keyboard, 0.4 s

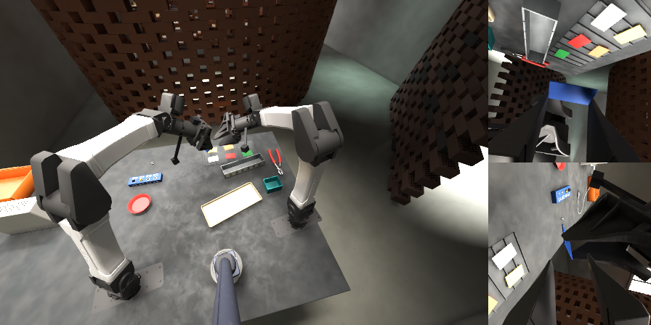R -107 464 499, -93 36 -4, -34 -92 -21, 44. L -155 475 493, 62 64 45, -58 0 81, 51. Camera 641, 0 77 64, 100 0 0

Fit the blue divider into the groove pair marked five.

R> a26 f15 s1 i1 q1 l1 x6 L> x1
